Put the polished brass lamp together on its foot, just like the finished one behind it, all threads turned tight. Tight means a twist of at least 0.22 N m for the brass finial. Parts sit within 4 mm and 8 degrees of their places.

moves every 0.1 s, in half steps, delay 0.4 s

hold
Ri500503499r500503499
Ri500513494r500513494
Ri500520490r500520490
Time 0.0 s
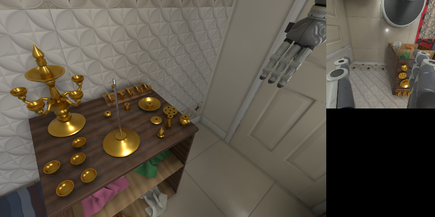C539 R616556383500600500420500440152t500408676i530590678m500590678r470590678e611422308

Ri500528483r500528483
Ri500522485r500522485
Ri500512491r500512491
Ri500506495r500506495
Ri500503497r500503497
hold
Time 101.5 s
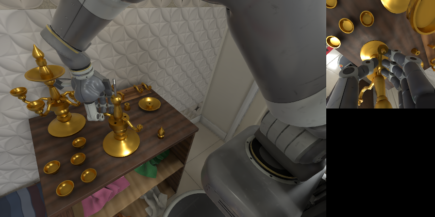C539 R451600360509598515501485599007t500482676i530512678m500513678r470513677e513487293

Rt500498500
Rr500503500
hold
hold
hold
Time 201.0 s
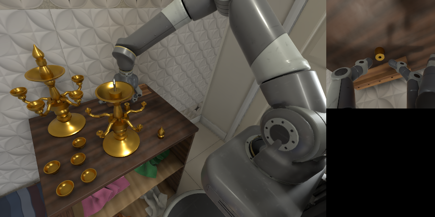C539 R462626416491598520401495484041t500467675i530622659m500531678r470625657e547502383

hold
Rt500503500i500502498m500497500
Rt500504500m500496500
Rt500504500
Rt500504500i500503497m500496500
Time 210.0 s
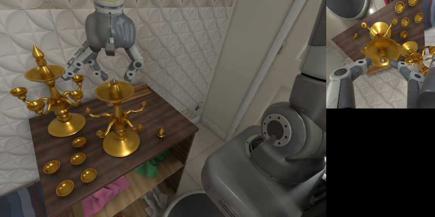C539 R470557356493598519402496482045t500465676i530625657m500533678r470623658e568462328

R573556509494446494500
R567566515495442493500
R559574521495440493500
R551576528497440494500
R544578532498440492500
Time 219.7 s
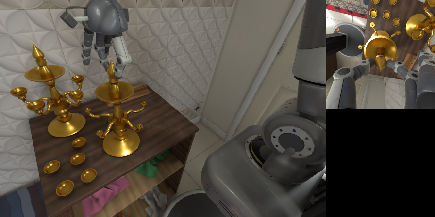C539 R466554359500600500432500573028t500473675i530600675m500524677r470602674e557464328

R497500501500598500500
R497498501502598501500
R497498501502598501500
R497498501500598500500
R499498502499598502500
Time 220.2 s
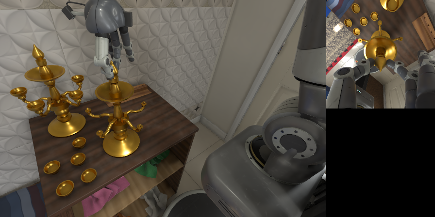C539 R466555359500600500520500598028t500473675i530600675m500524677r470602674e557464327

R499498502499598502500
R499498502500598500500
R499498502500598500500
R499498502500598500500
R499498502500580500500
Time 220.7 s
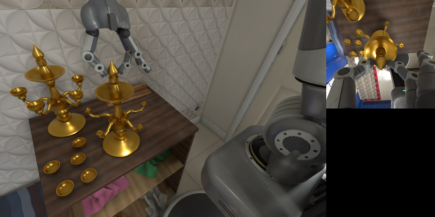C539 R466555359500600500591500542028t500473675i530600675m500525677r470602674e556463325

R499498502502540501500
hold
hold
R499500502t500507498m500489497r500506497
Rt500503499m500496499r500502499
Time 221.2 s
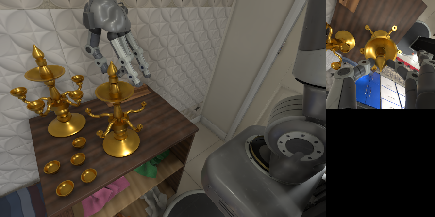C539 R466555359500600500592500461028t500473675i530600675m500525678r470602674e555464324

Rt500499500m500501500r500499500
Rt500498500m500502500
Rt500496500m500502500r500498501
Rm500502500
Ri500505497r500505498
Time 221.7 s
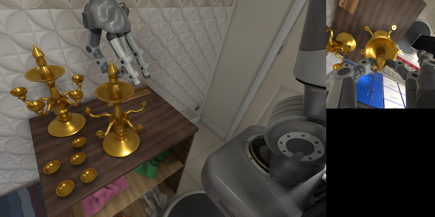C539 R466555359500600500592500460029t500473675i530600675m500526678r470605672e556463323

hold
R501500498498496499500t500499500i500514491r500512492
R501500498498462499500t500499500i500514490r500512491
R502500501500424500500t500499500i500514490r500509493
R502500501500406500500i500512491m500501500r500505496
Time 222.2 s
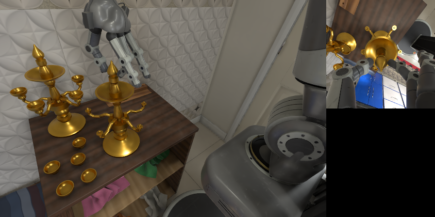C539 R466555360500600500592501461036t500469675i530602674m500529678r470605672e556463323

R500500500500402500500i500508493r500505496
R499500502500402500500i500505496r500513489
R500500500500402500500t500499500
R500500500500402500500i500504496
R500500500500404500500i500502498r500505496
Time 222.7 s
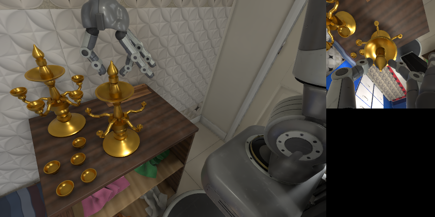C539 R466555359500600500599500517038t500468676i530622660m500530678r470613667e556463324

R500500500500404500500r500505496e505500512
R500500500500402500500i500503497r500503497
R502500501500402500500r500501499
R501500498500402500500r500501499
R500500500500404500500
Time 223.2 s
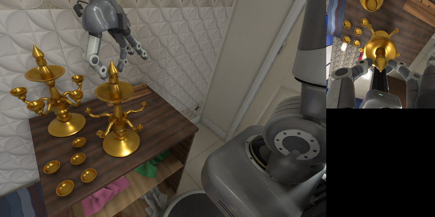C539 R466555359500600500545500589039t500468676i530622659m500530678r470623659e556464325

R500500500498404499500
R502500501498402499500
R500500500500402500500
R500498500500404500500
R500500500500404500500
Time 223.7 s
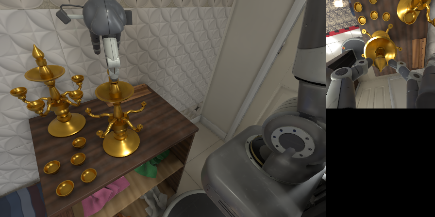C539 R466555359500600500454500589039t500468676i530622659m500530678r470623658e557464327

R502500501500402500500
R502500501500402500500
R500500500500402500500
R500500500500402500500
R500500500500404500500
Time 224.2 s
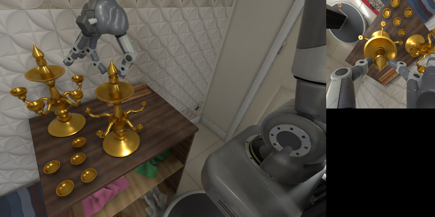C539 R466555359500600500401500516039t500468676i530622659m500530678r470623658e558464329

R500500500500404500500e505504516
R499500502500402500500
R499500502500402500500
R500498500500404500500i500502498m500499500
R501500498500404500500t500504500m500495500
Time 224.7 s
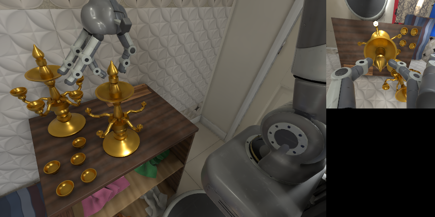C539 R466555359500600500429500429039t500468676i530622659m500530678r470623658e558464331

R500500500500402500500
R502500501500424500500t500504500i500503497m500495500
R500500500500466500500t500504500m500499500
Rt500504500m500500499
R500500500t500501500m500497499r500501499
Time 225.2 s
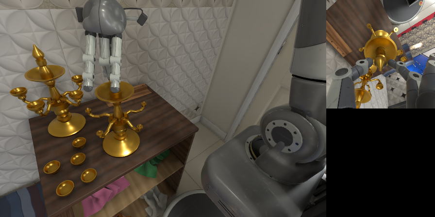C539 R466555359500600500515500401035t500469676i530621660m500528678r470623658e560465335

Rt500503499i500502498m500491498r500499500
R501500498500522500500t500506498i500498502m500485496r500495504
R500500500500564500500t500508497i500494505m500484495r500493506
R500500500500592500500t500509497i500492506r500493505
R500498500500600500500i500492506r500495504
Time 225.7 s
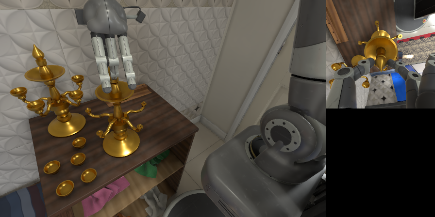C539 R466555359500600500539500408031t500473676i530621661m500527678r470623659e560465336

R500498500500600500500i500494504r500495503
R500498500500600500500i500495503r500494504
R500498500500600500500i500496503
R500498500500598500500i500494503r500494503
R500498500500598500500
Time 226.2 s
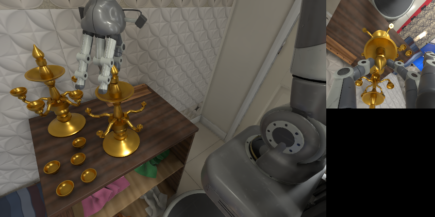C539 R466555359500600500470500405028t500473675i530612668m500524678r470612668e559465333

R500498500500600500500i500498501r500497502
R500498500500600500500i500496502r500495503
R500498500500600500500i500495503m500486496r500495502
R500498500500600500500i500496502r500498501
R500498500500600500500i500497501r500499500
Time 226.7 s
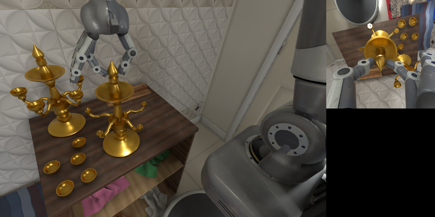C539 R466555360500600500405500469028t500473675i530603673m500524678r470603673e558464331

R500498500500598500500r500497501
R498498499500598500500t500510497i500497501r500497501
R498498499500600500500i500496501r500497501
R498498499500600500500
R498498499500600500500
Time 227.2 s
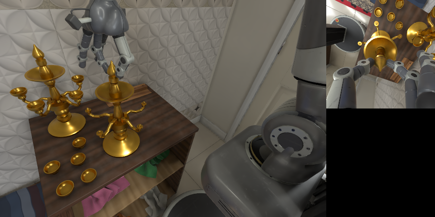C539 R466555360500600500420500560028t500472675i530598675m500524678r470599675e557464328

R498498499500598500500
R498498499500596500500
R498498499500596500500
R497498501500596500500
R497498501500594500500
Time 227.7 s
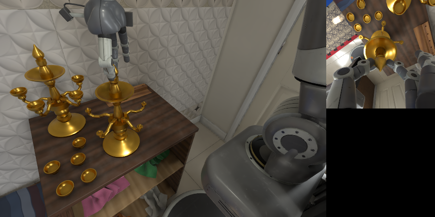C539 R466555360500600500503500600028t500472676i530594676m500524678r470595676e557464326

R497498501500594500500e501500503
R497498501500596500500
R499498502500596500500
R499498502502594501500
R499498502502594501500
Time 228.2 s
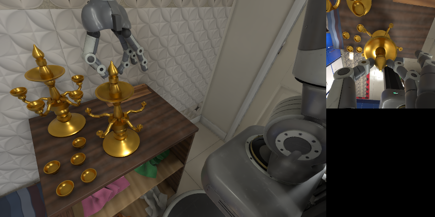C539 R466555359500600500581500558028t500473675i530594676m500524678r470595676e556464325

R499498502500594500500
R499498502500570500500
R499498502500532500500
hold
hold
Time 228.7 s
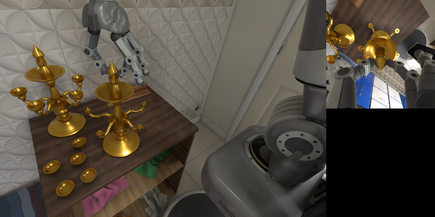C539 R466555359500600500596500471028t500473675i530594676m500524678r470595676e556463324

Rt500506498m500489497
R499500502502492501500t500502499m500497499
R501500503502458501500t500499500m500501500
R502500501500422500500t500497500m500502500
R502500501500406500500t500496500m500503500
R500500500500404500500t500496500
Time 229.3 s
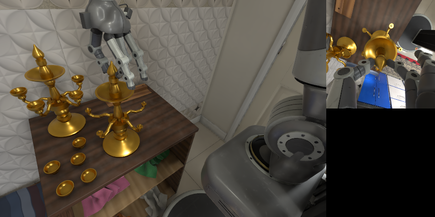C539 R466555359501600500587499450028t500473675i530594676m500525678r470595676e555464324

R500500500500404500500t500498500i500504498m500503500r500504498
R500500500498404499500t500499500i500515493r500516492
R500500500498406499500i500522488r500517491
R500500500500406500500t500499500i500519488r500516490
R501500498500404500500i500515489r500513491
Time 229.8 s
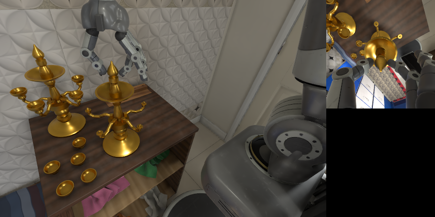C539 R466555360500600501599500515036t500469676i530594676m500528679r470595676e556463324

R501500498500404500500i500510492r500512490
R500500500500406500500r500509493
R500500500498404499500i500503497
R502500501498402499500i500502498
R502500501500400500500r500501499
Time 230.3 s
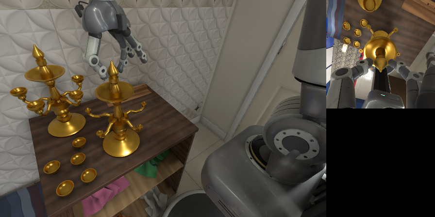C539 R466555359500600500548499588039t500468676i530617663m500530679r470615665e556464325

R500500500500400500500e507502513
R500498500500400500500
R501500503500402500500
R500500500500402500500
R501500498500400500500
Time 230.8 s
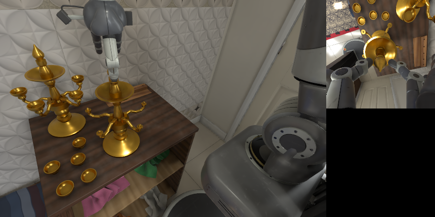C539 R466555359500600500458500591039t500468676i530624657m500530679r470624657e557464327

R500498500500400500500
R500498500500402500500
R500500500500402500500
R499502502501400498500
R500500500501400498500
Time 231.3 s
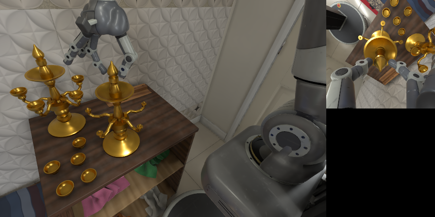C539 R466555359500600500401500517039t500468676i530624657m500530679r470625657e558464329

R500500500500402500500
R502500501500402500500
R502500501500400500500
R500500500500400500500t500504500m500494499e504504521
R500500500500400500500
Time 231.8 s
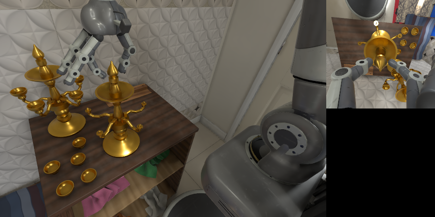C539 R466555359500600500429500429039t500468676i530624657m500530679r470625657e559464331

R499500502500410500500t500504500m500494499
R500500500501448498500t500504500m500499500
R500498500501484498500t500504500m500501500
Rt500501500
Rt500502499i500499501m500493498r500498502
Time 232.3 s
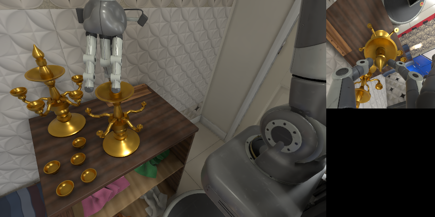C539 R466555359500600500517500401033t500470676i530624657m500527678r470625657e560465335

R501500498500512500500t500506498i500495505m500487496r500493506
R501500498500548500500t500509497i500493506m500484495
R500500500500582500500i500493506m500486496r500493506
R500498500500598500500t500509497i500492506r500492506
R500498500499600502500i500492506r500492506
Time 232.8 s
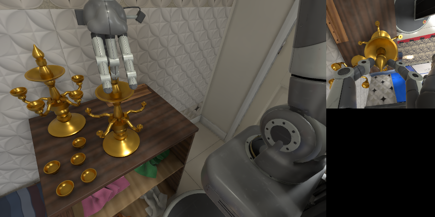C539 R466555360500600500540500408031t500473676i530624657m500527678r470625657e560465337

R500500500500600500500i500492506r500492506
R500498500500600500500i500492505r500492505
R500498500500600500500i500492505
R500498500502600501500
R500498500500600500500i500493504r500496502
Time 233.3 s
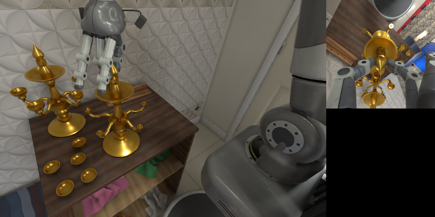C539 R466555359500600500469500405028t500473675i530614666m500524678r470613666e559465333

R500498500500600500500r500495503
R500498500500600500500
R500498500500600500500i500497501r500496502
R500498500500600500500
R500498500500598500500
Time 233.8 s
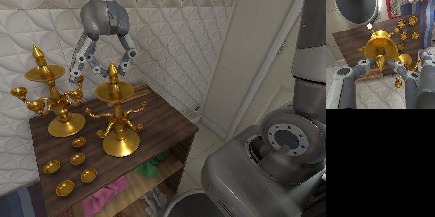C539 R466555359500600500404500471028t500473675i530603673m500524678r470604672e558464330

R500498500502598501500i500497501r500498501
R500498500502600501500
R498498499500600500500
R497498501500598500500
R499498502500596500500
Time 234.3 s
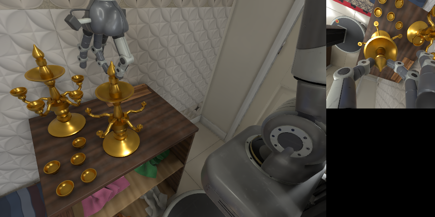C539 R466555359500600500421500562028t500473675i530598675m500524678r470599675e557464328

R500498500500594500500
R500498500500594500500
R499498502500596500500
R500498500500596500500
R500498500502596501500
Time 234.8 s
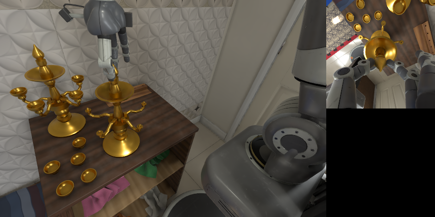C539 R466555359500600500504500600028t500473675i530596676m500524678r470597676e556464326

R499498502502594501500
R499498502500594500500
R499498502500596500500
R499498502500596500500
R500498500500596500500
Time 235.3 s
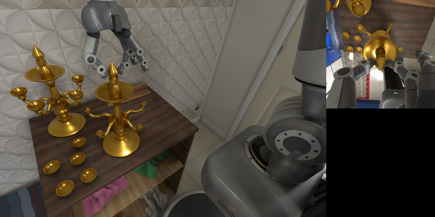C539 R466555359500600500581500558028t500473675i530596676m500524678r470597676e556464325

R500498500500586500500
R500498500502550501500
R500498500502516501500
hold
hold
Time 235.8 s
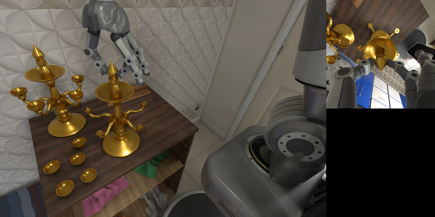C539 R466555359500600500596499471028t500473675i530596676m500525678r470597676e555464323

Rt500506498m500490497
R500500500500492500500t500502499m500497499
R500500500500460500500t500499500m500501500e504500509
R500500500500424500500t500498500m500502500
R501500503500406500500t500496500m500503500
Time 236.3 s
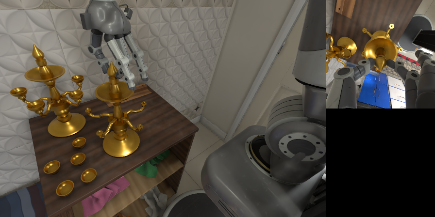C539 R466555359500600500587500450028t500473675i530596676m500525678r470597676e555463323

R500500500500404500500
R500500500498404499500t500498500m500502500
R500500500498404499500t500499500i500512494r500511494
R500500500500406500500t500499500i500517491m500501500r500516490
R501500498500406500500i500517490m500501500r500516490
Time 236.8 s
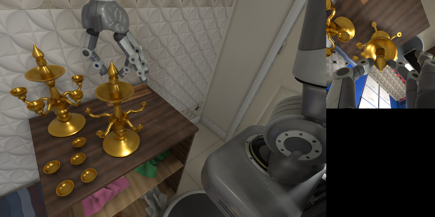C539 R466555360500600501600500506034t500470675i530596676m500528678r470597676e556464324

R503500499500404500500i500516489r500515490
R501500503500404500500i500513490r500513490
R500500500498404499500i500509492
R500500500498406499500i500505496
R500500500500406500500r500503498
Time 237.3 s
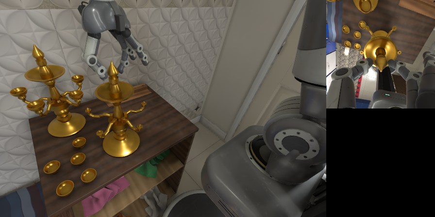C539 R466555359500600500556499583038t500469675i530612667m500530678r470613666e556464326

R500498500500404500500
R500498500500402500500
R500500500500400500500
R502500501500400500500r500501499
R502500501500400500500
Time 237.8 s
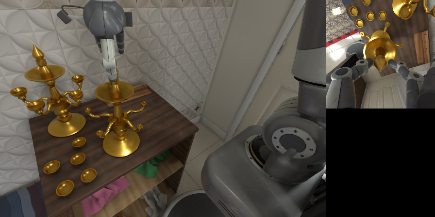C539 R466555359500600500468500595038t500468675i530625657m500530678r470625657e557464327

R500500500498400499500e503502515
R500500500498400499500
R501500503500402500500
R501500498500402500500
R500500500500400500500
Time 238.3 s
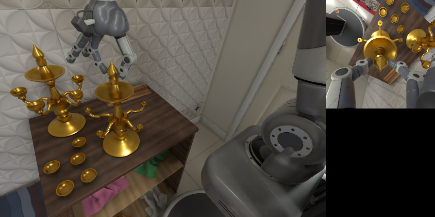C539 R466555359500600500404500528038t500468675i530624657m500530678r470623658e558464328

R499500502500400500500
R499500502500402500500
R501500498500400500500
R501500498500400500500
R500500500502400501500t500504500m500495500
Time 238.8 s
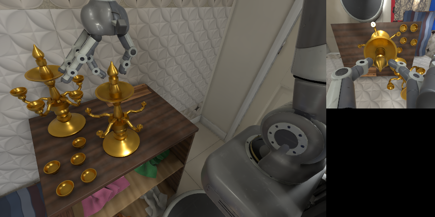C539 R466555360500600500422500438038t500468675i530624657m500530678r470623658e558464331

R499498502502400501500e506504517
R500500500500408500500t500504500m500495500
R501500503500444500500t500504501m500495500
R500500500t500499500m500499499
Rt500502499i500499501m500493498r500500499
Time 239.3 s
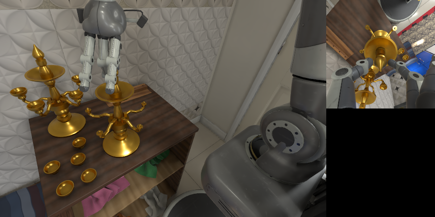C539 R466555359500600500507500400035t500470675i530624657m500528678r470623658e559465334

Rt500506498i500495504m500488496r500497503
R500500500500508500500t500510497i500492506m500485495r500493506
R500498500500542500500i500493506r500492506
R500498500500580500500i500492506m500485495r500491506
R500498500500598500500i500492506r500493505
